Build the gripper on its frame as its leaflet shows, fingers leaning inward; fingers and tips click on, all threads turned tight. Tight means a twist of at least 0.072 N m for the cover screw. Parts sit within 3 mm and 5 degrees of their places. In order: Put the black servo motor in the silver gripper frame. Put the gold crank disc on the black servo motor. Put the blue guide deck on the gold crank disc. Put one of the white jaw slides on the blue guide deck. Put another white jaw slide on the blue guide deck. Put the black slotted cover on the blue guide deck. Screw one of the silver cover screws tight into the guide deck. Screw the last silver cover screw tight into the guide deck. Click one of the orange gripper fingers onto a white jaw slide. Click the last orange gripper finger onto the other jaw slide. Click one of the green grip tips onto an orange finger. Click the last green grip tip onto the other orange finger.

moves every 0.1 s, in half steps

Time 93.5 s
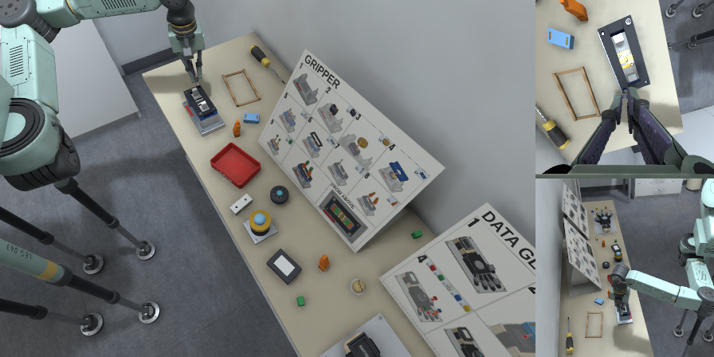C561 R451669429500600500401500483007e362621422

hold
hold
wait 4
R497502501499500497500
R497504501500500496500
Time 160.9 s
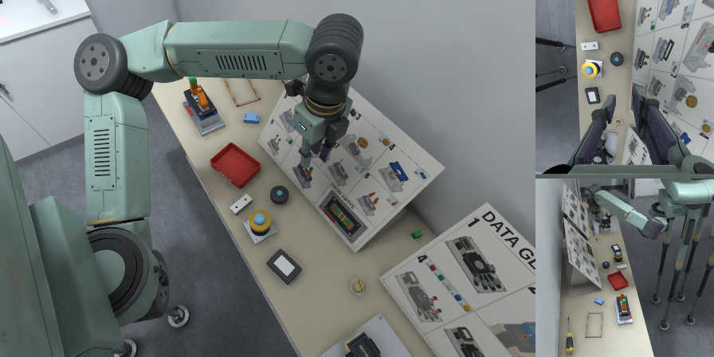C561 R528635332501600499580500560028e439598352

R603480417499512497500e614474481
R603480417499510497500e623498484
R603480417499510497500e627510479
R602482421497512497500e618502465
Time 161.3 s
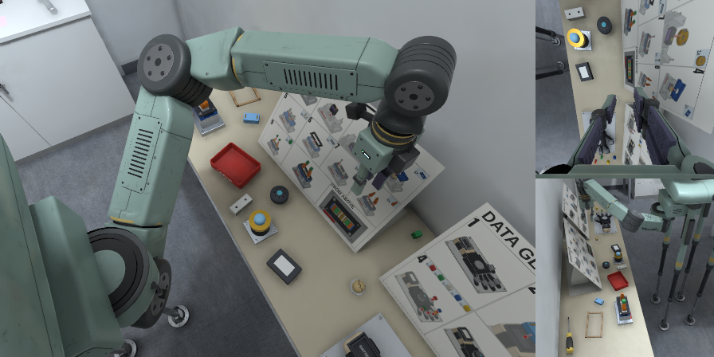C561 R550631314501600498585500553028e466596348

R602484427499512497500e609494453
R600488443499510497500
R599496464499508497500
R591504491
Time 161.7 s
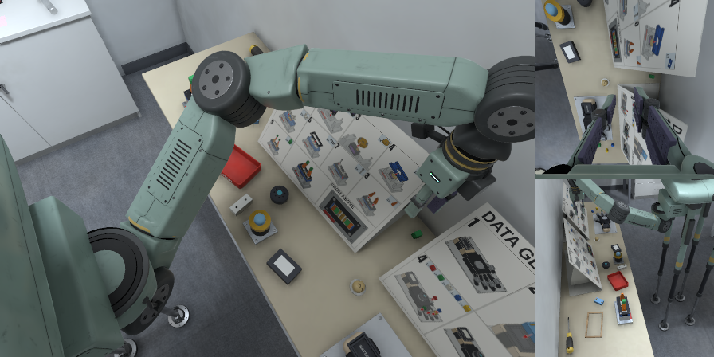C561 R569629303501600497588501547028e488595337

R583510512501502498500
R572516529
R564518539
R555522542
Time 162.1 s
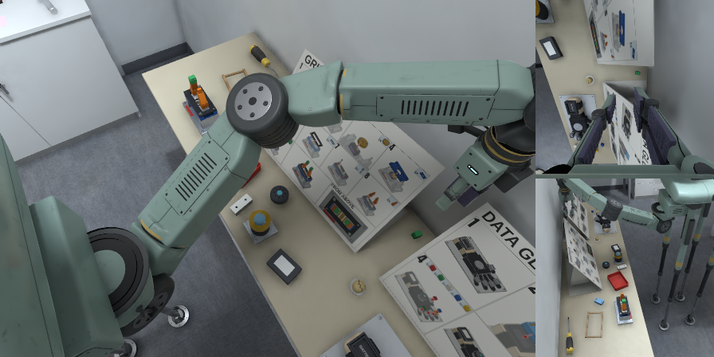C561 R586632309501600497589501547028e501599329

R546528536
R531530524
R518528515
R508518512
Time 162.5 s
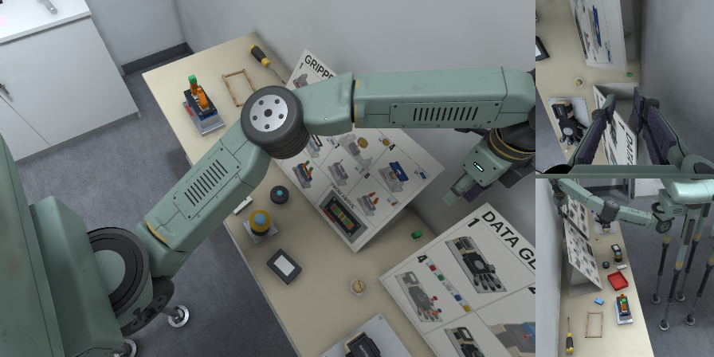C561 R592638313501600497589500547028e506603326

R502508507
hold
hold
hold
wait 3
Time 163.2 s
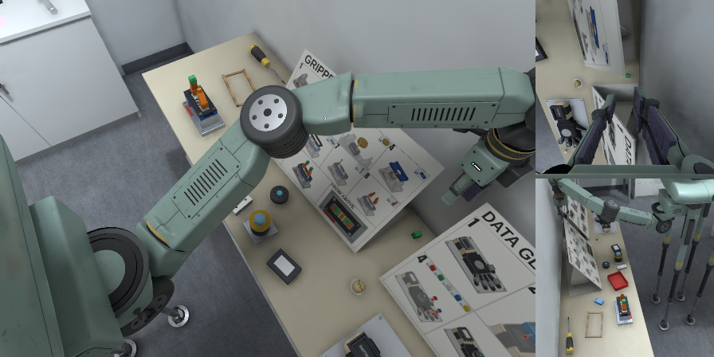C561 R592638313502600497588500547028e506603327

R501514503501502498500
R502530505501504498500
R504544508500506500500
R504550508500508500500
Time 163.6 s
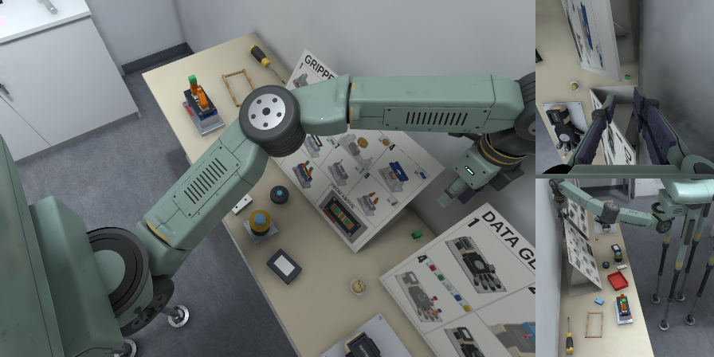C561 R593643314502600497589499545028e505605329

R503552510501508498500
R501550509501508498500
R502544507501506498500
R503536503
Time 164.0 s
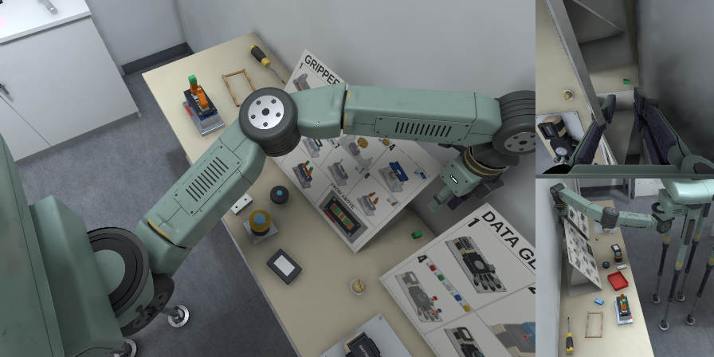C561 R593654316503600498592498539028e504610333

R502532505502502501500
R502526505
R501522503502500501500
R501522503
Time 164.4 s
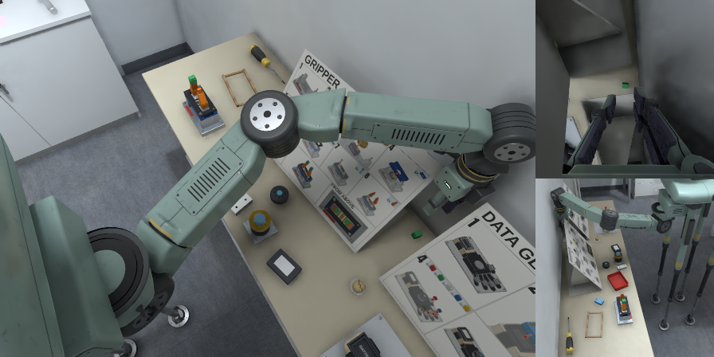C561 R594661317503600499592498538028e504613334

R501522503504498500500
R501520503
R501518503502496501500
R501518503502496501500
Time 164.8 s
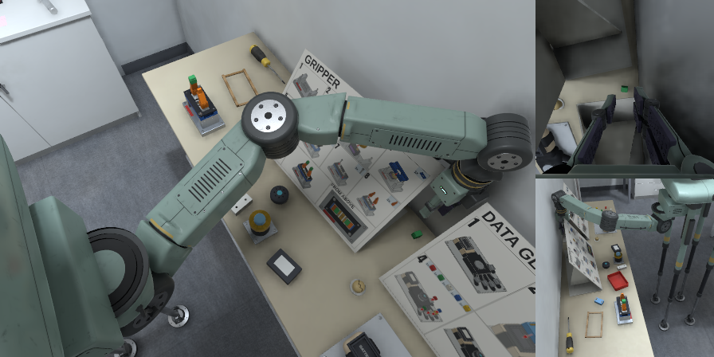C561 R594665317502600501592497540028e504614334

R500512500502498501500
hold
R500500500
hold
R499502502
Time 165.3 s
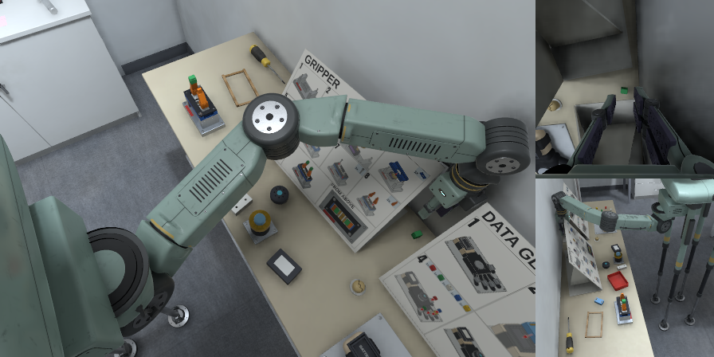C561 R594667317502600502591497541028e505615334

R499508502502498501500
R499514504504494501500
R499520502504494501500
R500522504504494501500
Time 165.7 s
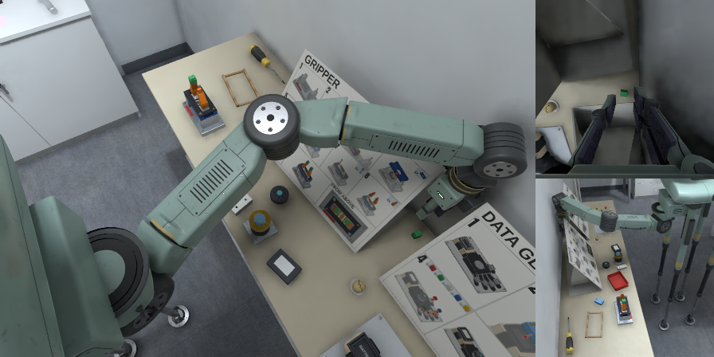C561 R594669318501600504590497544028e505615334

R500522504504494501500
R499522504504494501500
R497524501503496499500
R499524502503496499500
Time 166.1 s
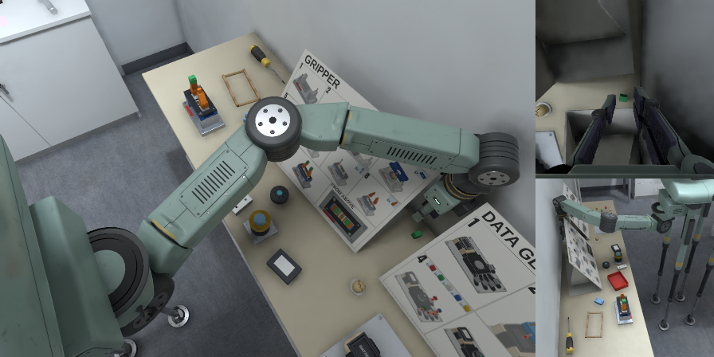C561 R594674319500600507588497547028e505617334

R499524502503498499500
R501526496503500497500
R501528496501500496500
R502528494500502494500
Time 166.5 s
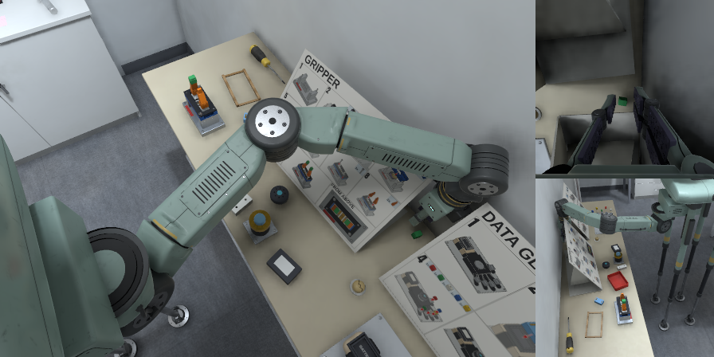C561 R594679318502600508588494548028e505619335

R503530493499504491500
R502528490499506491500e487520517
R503524493499508491500
R503518493499506491500
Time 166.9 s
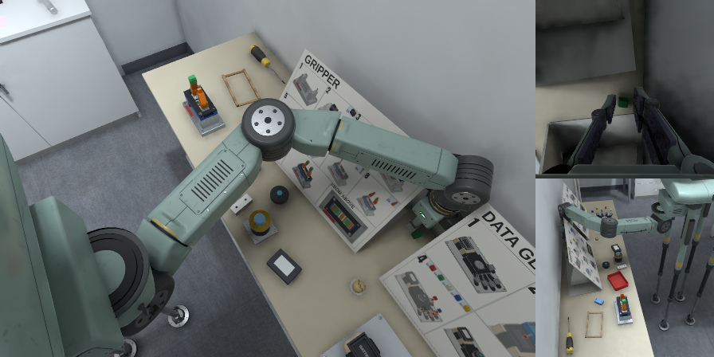C561 R594686317509599508589489544028e503622339

R502510494
R501504498501502498500
hold
R499500502500500500500
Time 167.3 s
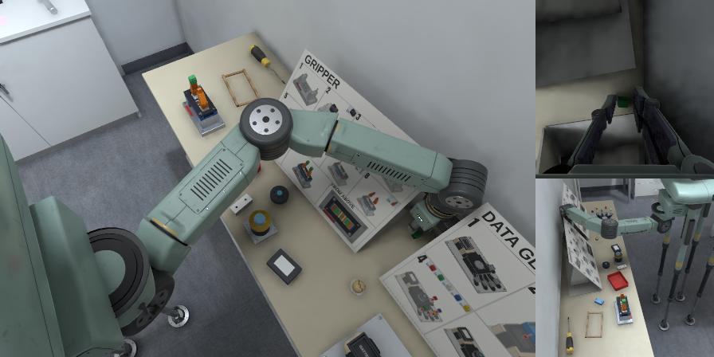C561 R595688316511599508590486542028e502623339

hold
hold
R500506496500502496504
R501512492500506494500
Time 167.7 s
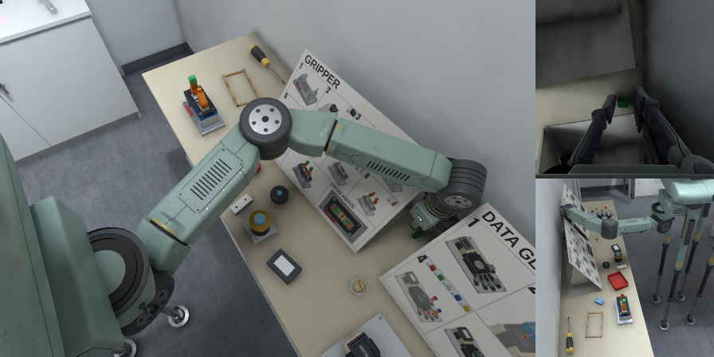C561 R594688316513599508590485542029e501623340

R503516491501508492500
R505520491499510491500
R505518493499508491500
R502514494500506494500
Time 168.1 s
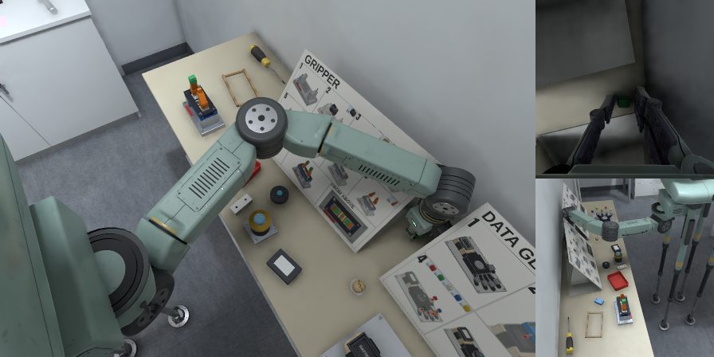C561 R595692314519598507591480536032e499625342

R500508496500504496500
R501504496
hold
hold
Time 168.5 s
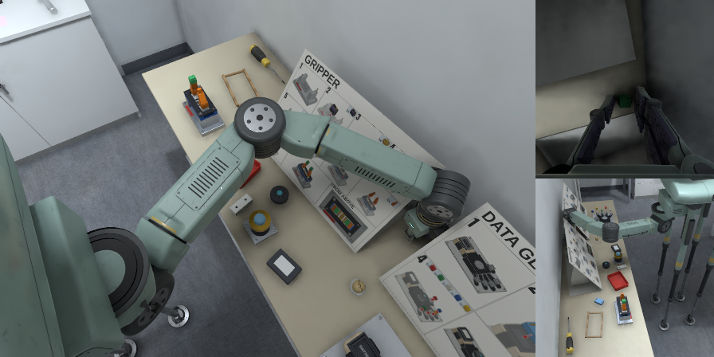C561 R596693313521598506591478535032e499626343

hold
R500500500500502500475
hold
hold
hold
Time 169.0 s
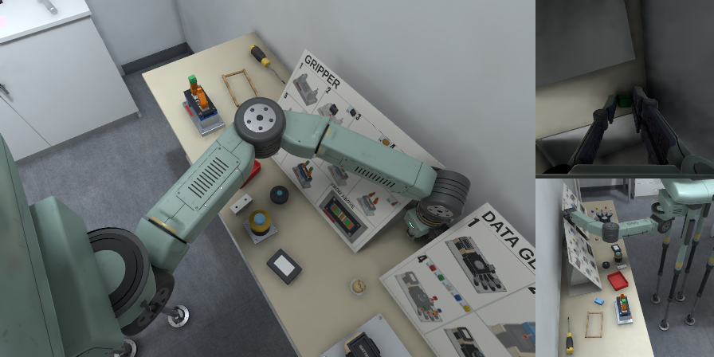C561 R596693313521598506591478534021e499626343

hold
hold
hold
hold
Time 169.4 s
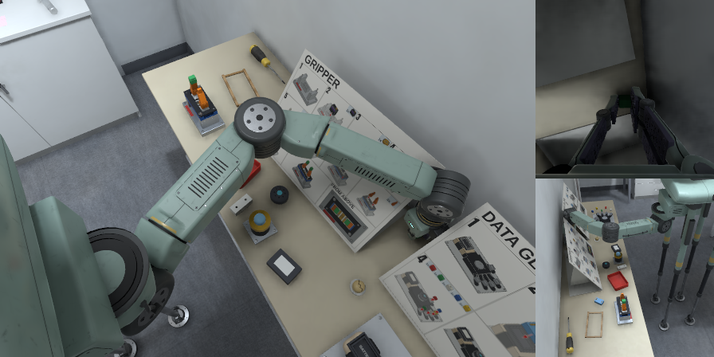C561 R596693313521598506591478534018e499626343

hold
hold
R499496504501494503500
R497488507500490506500
R497480509500490511500
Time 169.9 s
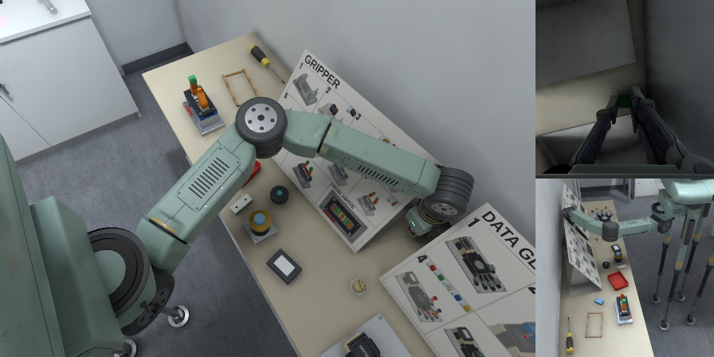C561 R595692314519598507591480537018e499625342

R496476511500490513500
R496474511500490513500
R496472511500490511500
R496472511502492511500
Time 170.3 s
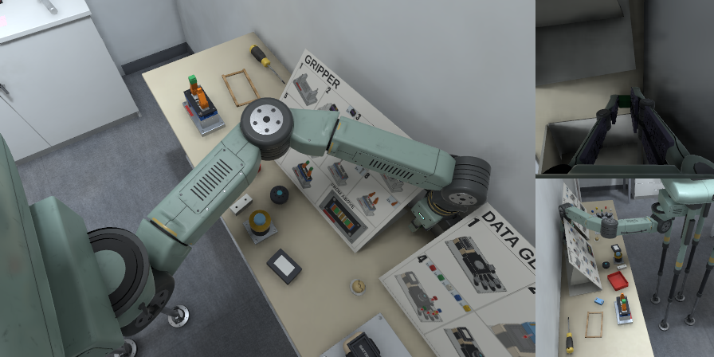C561 R594685317509599508589489545018e502622339

R496470511502492511500
R497472507501494509500
R499472508500496506500
R498472506500498506500
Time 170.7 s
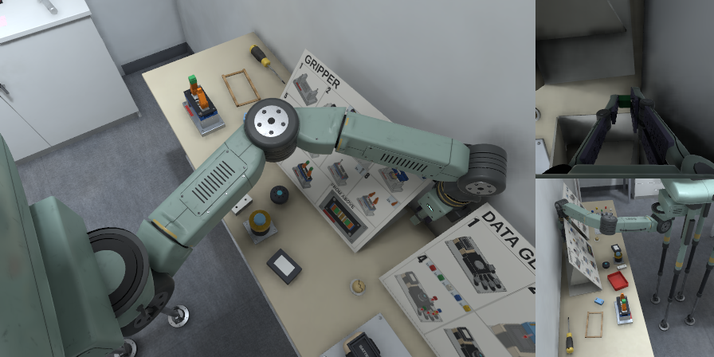C561 R594679319502600508587494548018e505619336

R499472502499500504500
R500474500497502501500
R503474499497504501500
R501476498496506500500
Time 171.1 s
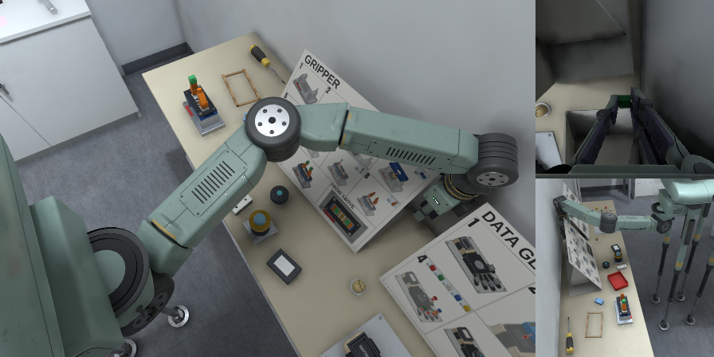C561 R594673319500600506588497547018e505617334

R501476496496506500500
R501478498496506499500
R501480496496506499500
R501480496496506499500
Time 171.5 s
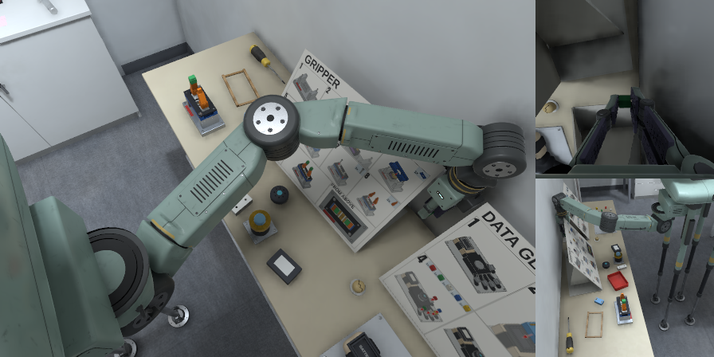C561 R594668318501600503590497543018e505616334

R501480496496506499500
R499480497
R499480497498504499500
R499480497496504499500
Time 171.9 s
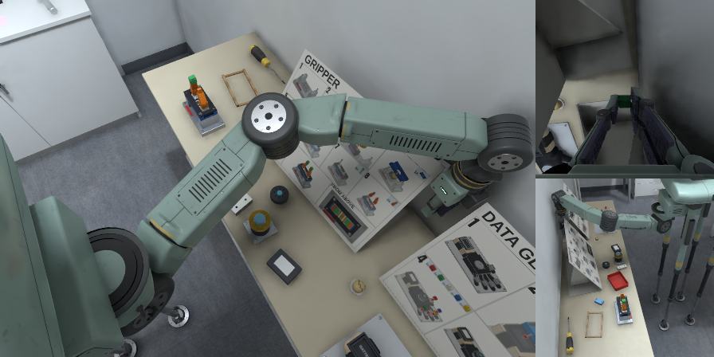C561 R594664317502600501592497539018e504614334

R499480497496504499500
R499478497
R499476497498500499500
R500474496
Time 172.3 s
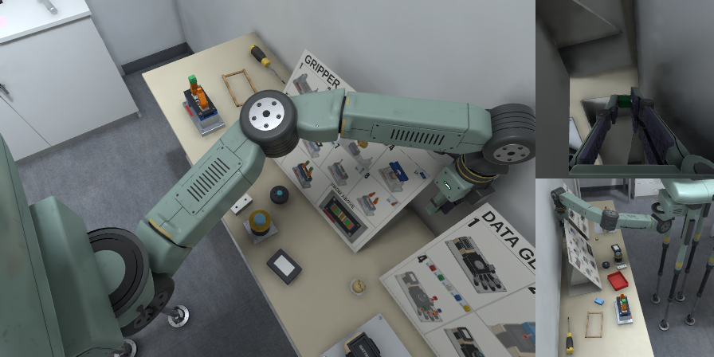C561 R593659317503600499592497538018e504612334

R499472497498498499500
R498468495497498501500
R496462494497496501500
R492456488
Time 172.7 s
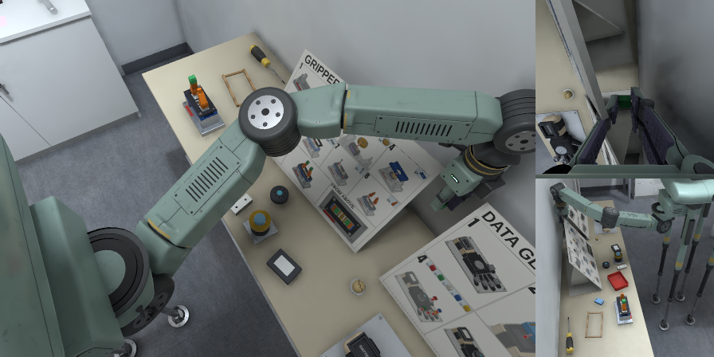C561 R593651315503600498591498540018e504609332

R483450483
R456456469
R431468455
R416482450
